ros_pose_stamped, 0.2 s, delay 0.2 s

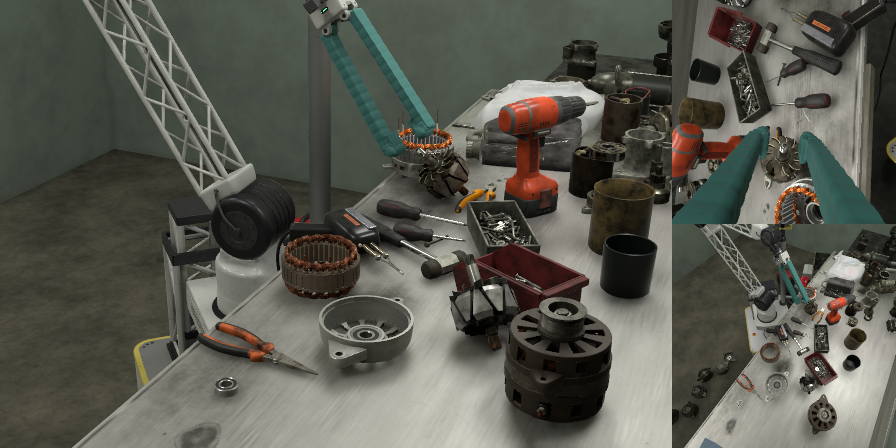R 361 232 133, 54 34 -77, -58 -51 -63, 50. Camera 1947 -486 715, -86 31 -41, 34 94 0
pose: {position: {x: 0.3614, y: 0.2321, z: 0.1329}, orientation: {x: -0.851, y: 0.401, z: -0.180, w: 0.286}}
gripper: {position: 0.0496}

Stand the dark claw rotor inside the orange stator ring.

pose: {position: {x: 0.3708, y: 0.2612, z: 0.1003}, orientation: {x: -0.852, y: 0.400, z: -0.179, w: 0.287}}
